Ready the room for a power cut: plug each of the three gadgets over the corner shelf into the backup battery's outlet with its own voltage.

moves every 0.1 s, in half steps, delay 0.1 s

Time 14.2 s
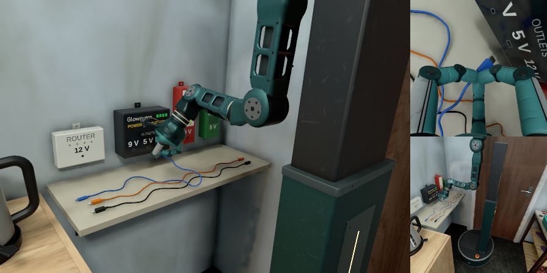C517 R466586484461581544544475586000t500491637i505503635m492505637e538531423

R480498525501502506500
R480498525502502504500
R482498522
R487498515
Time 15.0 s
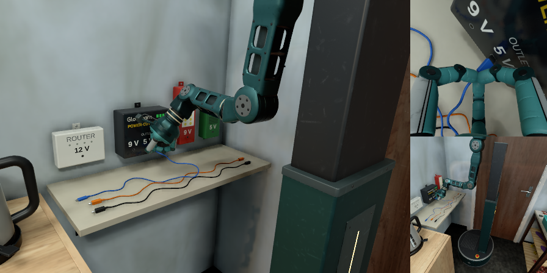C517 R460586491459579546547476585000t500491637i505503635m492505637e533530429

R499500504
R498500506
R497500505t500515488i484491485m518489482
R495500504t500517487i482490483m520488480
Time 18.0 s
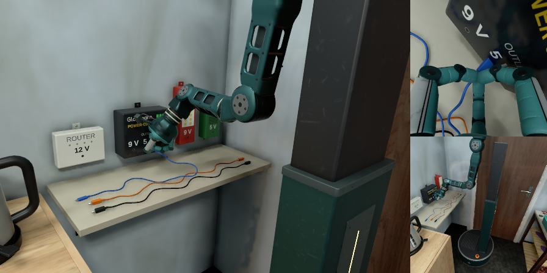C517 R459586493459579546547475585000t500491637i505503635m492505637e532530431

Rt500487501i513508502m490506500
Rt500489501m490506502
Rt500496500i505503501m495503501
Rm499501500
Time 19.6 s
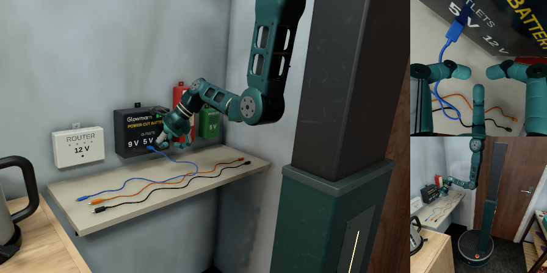C517 R474582500477582552572478566026t500479636i518510636m482511636e537531426

R553508532497536498500
R557508530497536498500
R558508529496536499500
R562508526496534499500
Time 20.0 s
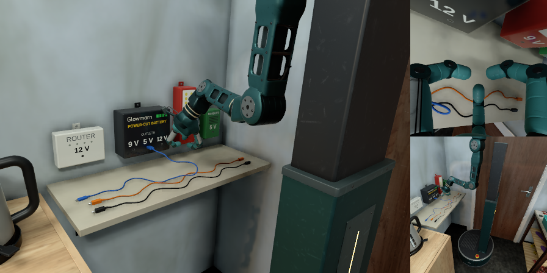C517 R485584506491584554585479548026t500479636i518510636m482511636e537531426

R562508526497534498500
R563510525497536498500
R563510525498536499500
R564510523498536499500
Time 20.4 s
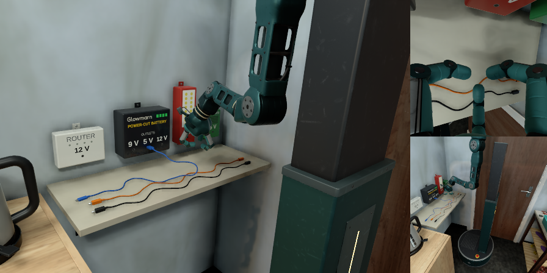C517 R501586512507586551596480521026t500479636i518510636m482511636e538531425

R563510522497536498500
R560510525497536498500
R559510527498536499500
R561510528498536499500
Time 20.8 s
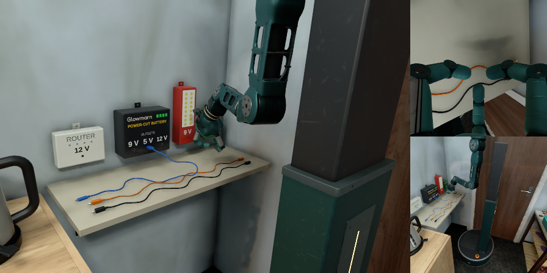C517 R515589517521587545598479495026t500479636i518510636m482511636e538531427

R564508528497534498500
R564508528497534498500
R561510528496536499500
R560520530496534499500
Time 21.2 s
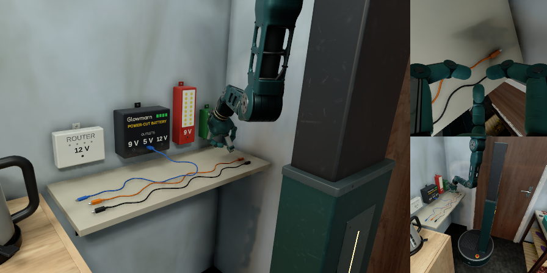C517 R529591523532588536593478471026t500479636i518510636m482511636e538530431

R554530531497530498500
R533542523498520499500
R508544513500510500500
R497528505
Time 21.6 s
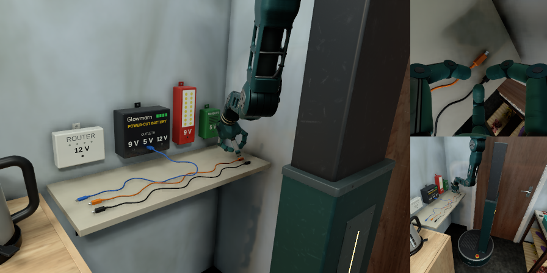C517 R538598528538588527586477454026t500479636i518510636m482511636e537529440

hold
hold
hold
R506510502500504500500
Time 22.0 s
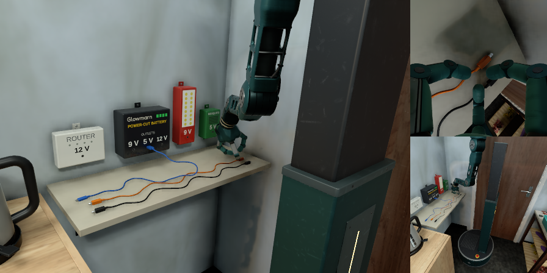C517 R538600529539588527585477453026t500479636i518510636m482511636e537529442

R512522504500508500500
R514526505500508500500
R513526506500506500500
R511522505
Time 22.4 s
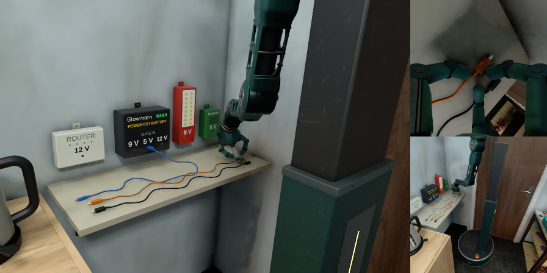C517 R540605530540588525583477449026t500479636i518510636m482511636e537528444

R508514503
R503508502
Rm500500501
hold
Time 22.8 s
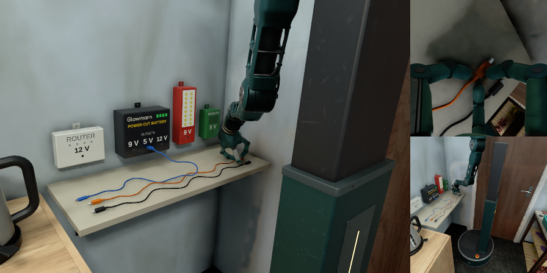C517 R541607530540588525583477449025t500479636i518510636m482510635e537527446

Rt500500501
Rt500502501i498499500m501499501
R503508500501500498500t500504501i496498500m503498501
Rt500504501
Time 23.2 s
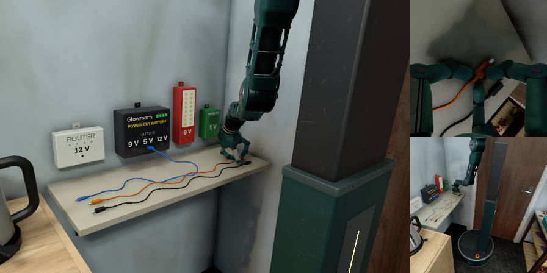C517 R541607530540588524583477449023t500481636i517510636m483510636e537527446

Rt500504500i496498500m503498501
R503510500t500504500i496498500m503498501
Ri496498500m503498501
Rt500502500m503498501
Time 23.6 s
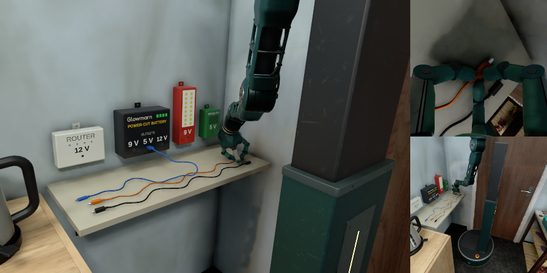C517 R542607530540588524582476449014t500486636i513508636m486508636e537527446

Rt500502499i496498498m503498498
Rt500508494i488493491m511494491
Rt500514489i482490484m517490484
Rt500513490i485491488m515491487
